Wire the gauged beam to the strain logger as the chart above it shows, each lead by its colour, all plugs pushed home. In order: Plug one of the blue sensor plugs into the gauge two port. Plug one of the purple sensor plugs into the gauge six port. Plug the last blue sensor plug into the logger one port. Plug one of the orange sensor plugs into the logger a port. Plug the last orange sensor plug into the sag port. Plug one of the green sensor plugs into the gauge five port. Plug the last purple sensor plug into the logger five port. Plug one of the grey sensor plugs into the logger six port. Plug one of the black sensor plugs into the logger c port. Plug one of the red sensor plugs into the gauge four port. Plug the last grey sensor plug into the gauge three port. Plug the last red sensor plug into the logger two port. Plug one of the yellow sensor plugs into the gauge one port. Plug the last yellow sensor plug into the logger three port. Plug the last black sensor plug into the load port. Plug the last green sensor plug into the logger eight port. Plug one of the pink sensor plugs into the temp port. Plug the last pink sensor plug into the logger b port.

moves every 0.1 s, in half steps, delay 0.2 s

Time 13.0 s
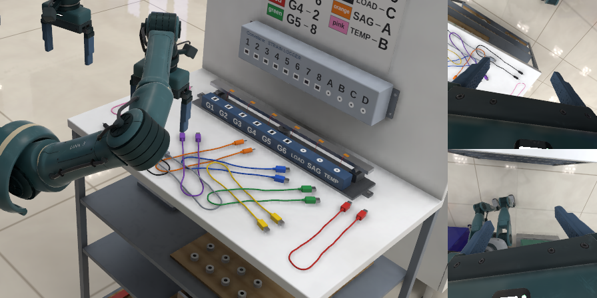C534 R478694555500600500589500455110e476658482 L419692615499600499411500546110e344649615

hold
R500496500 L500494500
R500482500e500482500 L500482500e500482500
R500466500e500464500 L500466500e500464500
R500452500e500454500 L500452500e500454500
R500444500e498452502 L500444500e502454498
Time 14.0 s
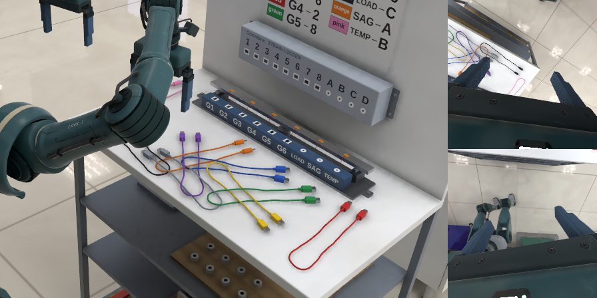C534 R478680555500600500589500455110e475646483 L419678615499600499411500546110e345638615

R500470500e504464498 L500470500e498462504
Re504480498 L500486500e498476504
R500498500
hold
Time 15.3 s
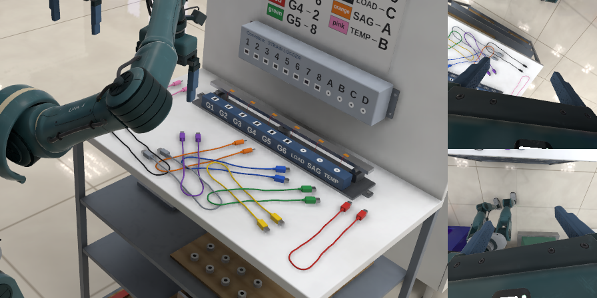C534 R483673551500600500587500451110e477637480 L426671614500600499413500550110e350629617

B525480443
B528478436
B531475430
B533473425
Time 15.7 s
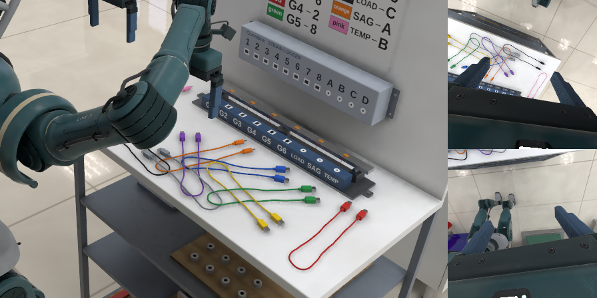C534 R496673537500600500579500438110e479637468 L450671608499600499422500563110e373629623

B534472422
B535471419
B536471417
B536471416
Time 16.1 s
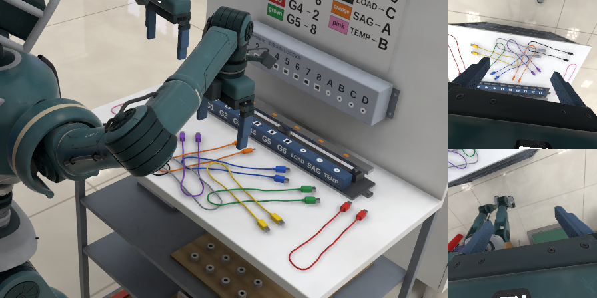C534 R512673514500600500563500422110e480637451 L483671593499600500438500578110e410629624

B535471417
B534471420
B533472423
B532474427
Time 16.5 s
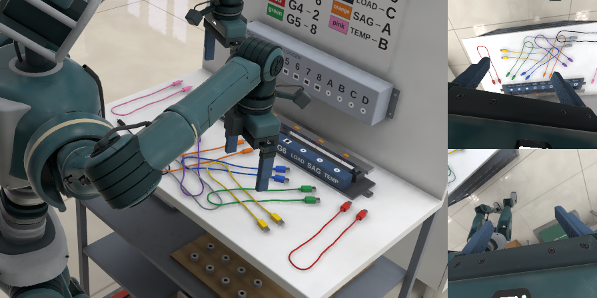C534 R523673484500600500542500409110e476637432 L514671569499600500459500591110e451629617

B530477433
B527479439
B524482446
B520484453
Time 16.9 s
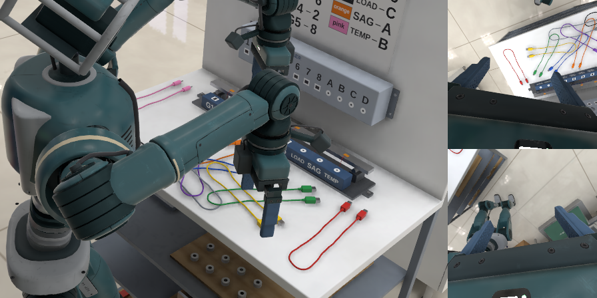C534 R526673458500600500522500403110e469637415 L535671542499600500479500598110e484629602

B516487462
B513490471
B509494481
B504497491
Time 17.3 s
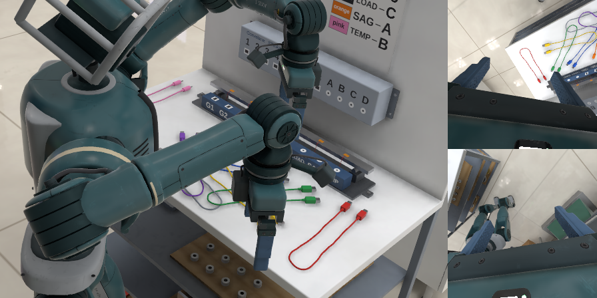C534 R525673441500600500509500400110e462637406 L545671524499600500492500600110e504629588

hold
hold
hold
hold
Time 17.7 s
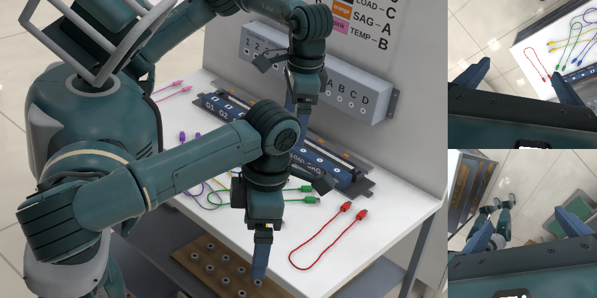C534 R524673438500600500507500400110e461637404 L546671520499600500494500600110e509629585

hold
hold
L501506518500500494460
L501514536500500488460
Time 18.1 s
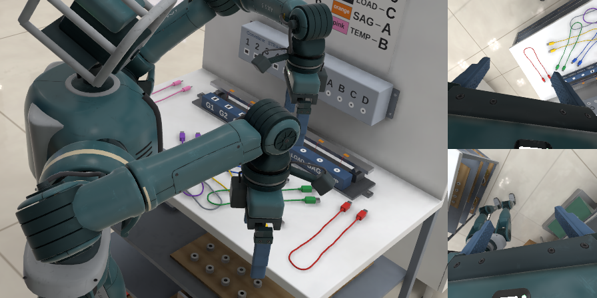C534 R524673438500600500507500400110e461637404 L546671520499600500494500600110e509629585

L504528558501500484460
L505542574501502482460
L505556584501502480463e477506593
L505562590501500480500e471510593
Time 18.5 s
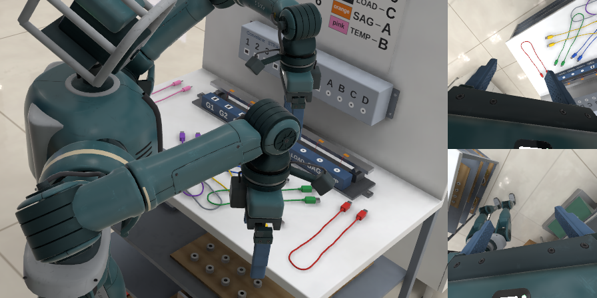C534 R524673438500600500507500400110e461637404 L547675529508600501495500600082e507628593

L505564592501500482500e471518591
L507564590501502482500e471526587
L507568590501502482500e469532585
L507568590501500482500e467536581
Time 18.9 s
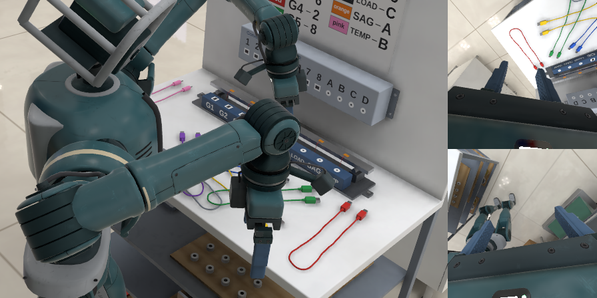C534 R524673438500600500507500400110e461637404 L548688548522597501495500600050e502631613

L505568588501500482500e465540577
L507568586501500482500e463546573
L507570586499502484500e461552570
L507570586499502484500
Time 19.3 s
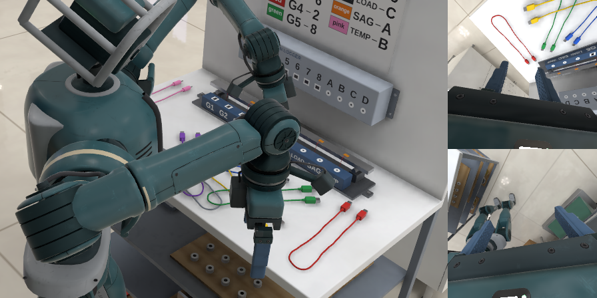C534 R524673438500600500507500400110e461637404 L550703567535594501496500600050e495638630

L507570586501500484500e456574568
L507572586501500484500e452590566
L509572586501500482500e444598560
L509572586501500482500e436596550
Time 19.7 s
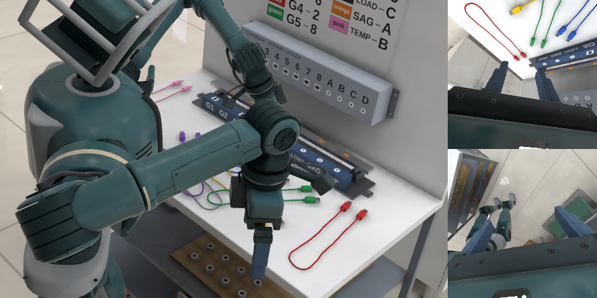C534 R524673438500600500507500400110e461637404 L551718586546589501497500600050e486651645

L509574584501500484500e431584541
L509574584501498484500e431570531
L511576582501498482500e439558520
L511578578501500482500
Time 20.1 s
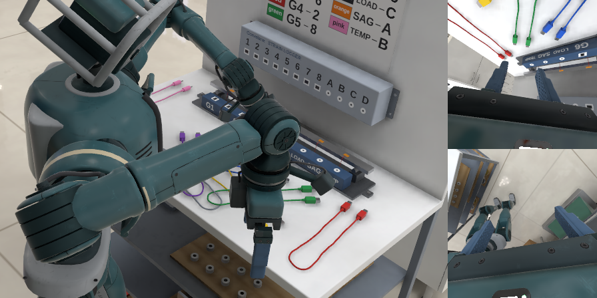C534 R524673438500600500507500400110e461637404 L553734604556583501498500600050e473671656

L513580576501502484500
L513582570501500484500
L512576556501500486500
L509566538500500490500e506520498
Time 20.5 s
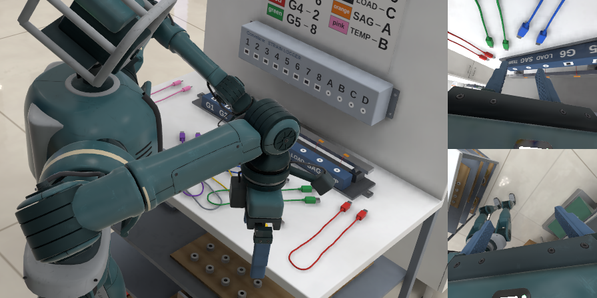C534 R524673438500600500507500400110e461637404 L555751620566575501498500600050e462681659

L507544520e508516498
L504524508
L502508502
hold
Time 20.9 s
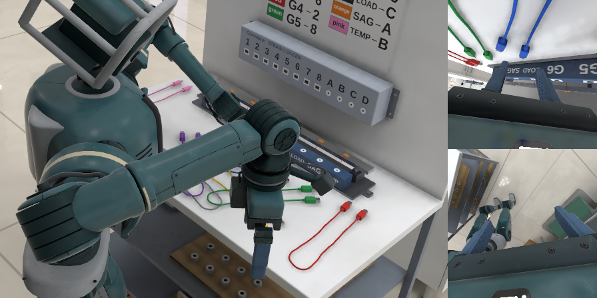C534 R524673438500600500507500400110e461638404 L557764627571571501498500600050e462684659

hold
L514514497500502500476
L524526497500504500500e526516493
L518532497500504500500e518526493
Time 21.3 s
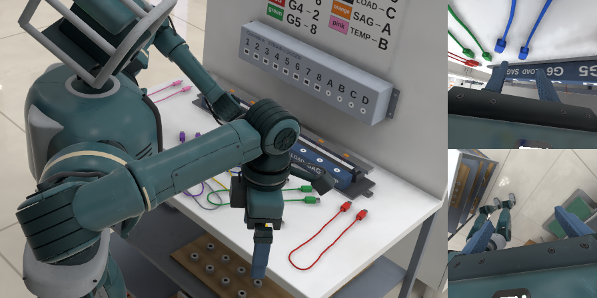C534 R524673438500600500507500400110e461638404 L557764627571571501498500600050e463685659

L504530500e504528496
L500522502e496524498
L500518502502500500500e494524498
L500512500e496518498
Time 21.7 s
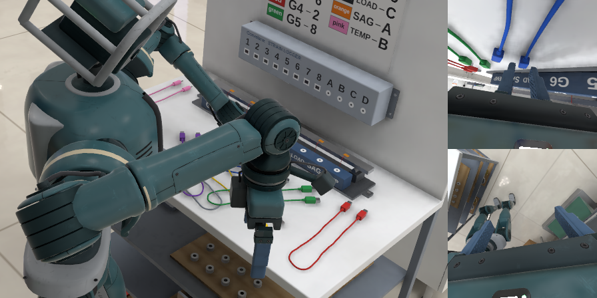C534 R524673438500600500507500400110e461637404 L560771627571571500500500600026e467689658

L500508500e498514498
hold
hold
L500500502
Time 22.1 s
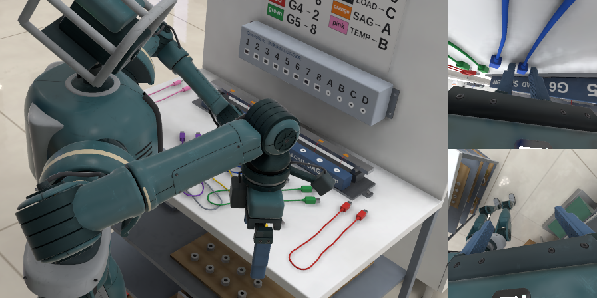C534 R524673438500600500507500400110e461637404 L560773626571571500500500600026e466693658

hold
hold
L500500498
L502500498500500500474
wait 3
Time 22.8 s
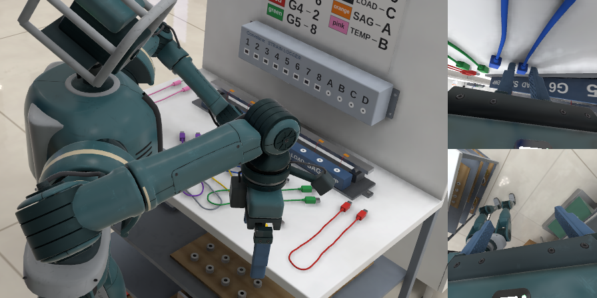C534 R524673438500600500507500400110e461637404 L560774626571571500500500600025e466693658

hold
hold
L500498500
L498480500
L496458502500498500500
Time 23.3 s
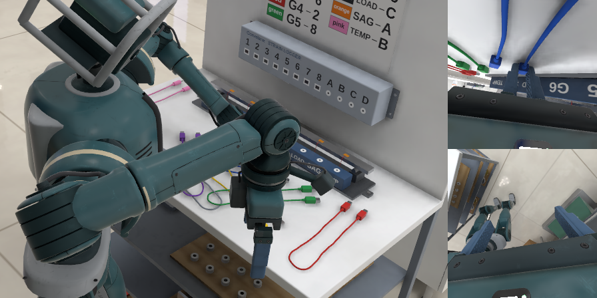C534 R524673438500600500507500400110e461637404 L560774626571571500500500600015e466693658

L488436510500492504500
L479426521498484510500
L471432529497470520500
L465444535495458528500
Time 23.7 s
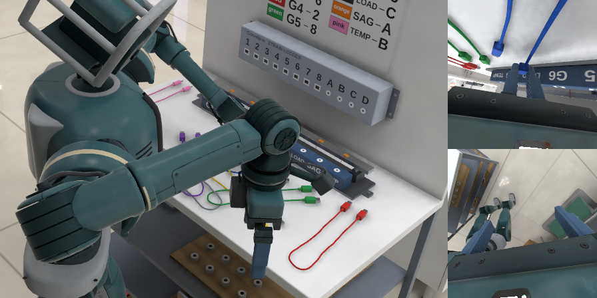C534 R524673438500600500507500400110e461637404 L559766627570572502498500600015e463690659

L461458537491450532500
L459466540489448532500
L459472540485448533500
L460476542483448531500
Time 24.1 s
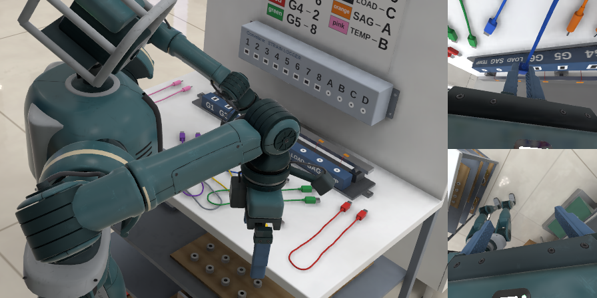C534 R524673438500600500507500400110e461637404 L552753634553583516471501596015e459685660

L462480543479446531500
L462482543477446529500
L462484541475448525500
L460486542473448521500
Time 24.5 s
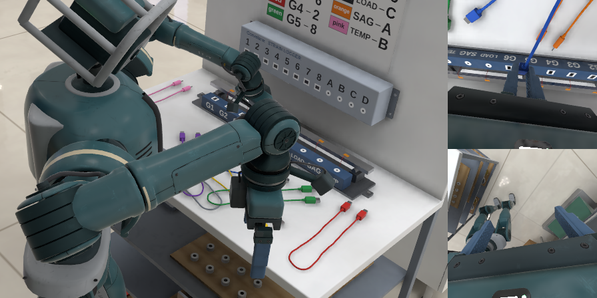C534 R524673438500600500507500400110e461637404 L544747643526595520437501578015e460684659

L462488541471448519500
L462490541471450517500
L464492541468450513500
L464494543466448509500
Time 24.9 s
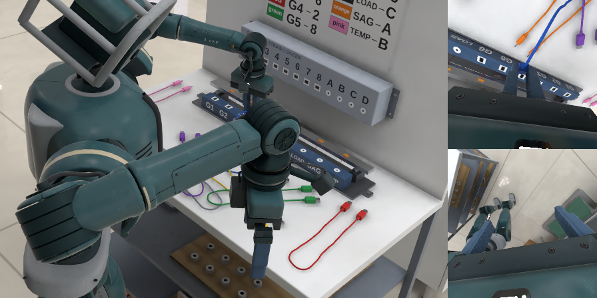C534 R524673438500600500507500400110e461637404 L536744652504600506412501548015e459683660

L464496543466448507500
L466498541466450503500
L466500541466450499500
L466502543466450497500
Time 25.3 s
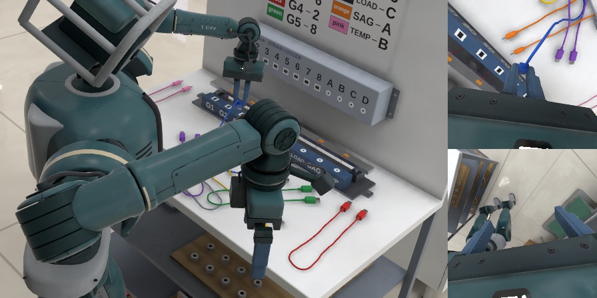C534 R524673438500600500507500400110e461637404 L528742660498598482401500512015e454682660

L468504543466450493500
L472508543468448491500
L474510543468448487500
L477514541469450483500
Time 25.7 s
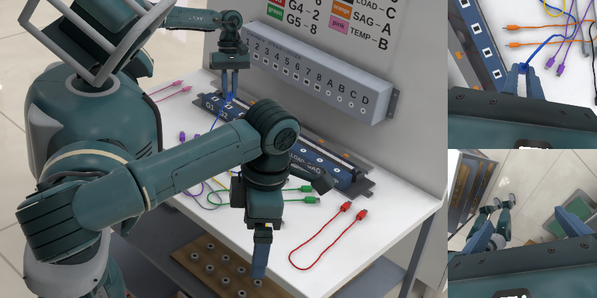C534 R524673438500600500507500400110e461637404 L521743670511591459403500475015e447680660

L483518539471454483500
L489522536475458483500e484504499
L497526532483470487500
L505526528492482492500
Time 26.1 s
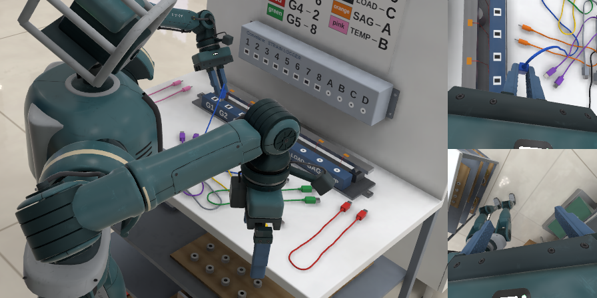C534 R524673438500600500507500400110e461637404 L516746679537578449419500441015e442679659

L507518514498492496500
hold
hold
hold
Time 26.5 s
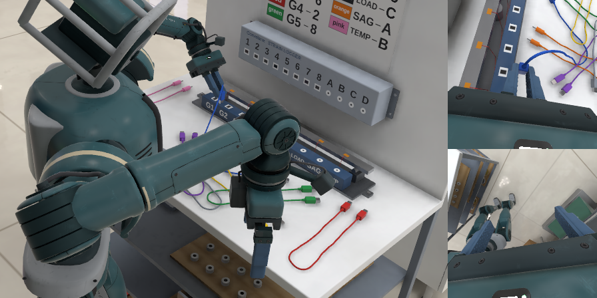C534 R524673438500600500507500400110e461638404 L516751684550571450429500429015e443681660

L508502510498500502500
L519506519
L525510523
L523512523498500500500
